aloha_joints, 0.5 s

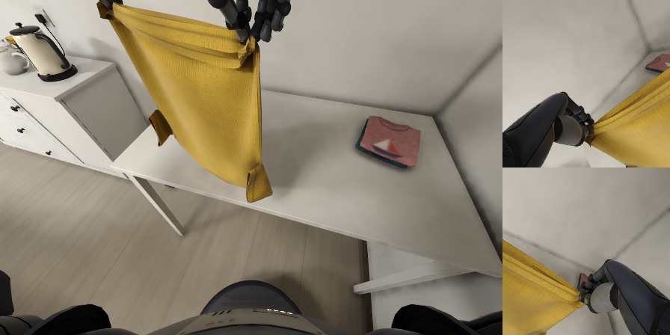R joints 155 3 -99 95 105 -109 112, 400 6 465, 26 -18 -95, 77 -55 32, 0, tips 15 40 124, 22 52 126, 2 48 124, -12 47 122, -27 49 109. L joints 95 50 -42 88 88 -86 4, 569 252 464, 27 -19 -95, -77 55 -33, 0, tips 16 -40 124, 22 -53 126, 2 -49 126, -12 -47 122, -27 -49 109. Torso joints 613. Base. Head 0 52. Camera 125 0 538, 62 0 -78, 0 -100 0
[1.664, 0.868, -0.731, 1.539, 1.536, -1.508, 0.065, 0.00, 0.016, -0.040, 0.124, 0.022, -0.053, 0.126, 0.002, -0.049, 0.126, -0.012, -0.047, 0.122, -0.027, -0.049, 0.109, 2.707, 0.045, -1.731, 1.660, 1.825, -1.901, 1.959, 0.00, 0.015, 0.040, 0.124, 0.022, 0.052, 0.126, 0.002, 0.048, 0.124, -0.012, 0.047, 0.122, -0.027, 0.049, 0.109, 0.613, 0.000, 0.000, 0.000, 0.000, 0.901]

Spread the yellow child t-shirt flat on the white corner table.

[1.682, 0.854, -0.715, 1.487, 1.560, -1.515, 0.010, 0.00, 0.021, -0.078, 0.102, 0.018, -0.026, 0.113, 0.006, -0.036, 0.118, -0.012, -0.048, 0.122, -0.027, -0.049, 0.109, 2.732, 0.001, -1.720, 1.598, 1.846, -1.945, 1.953, 0.00, 0.021, 0.079, 0.101, 0.018, 0.025, 0.113, 0.005, 0.039, 0.119, -0.012, 0.047, 0.122, -0.027, 0.050, 0.109, 0.613, 0.000, 0.000, 0.000, -0.001, 0.901]
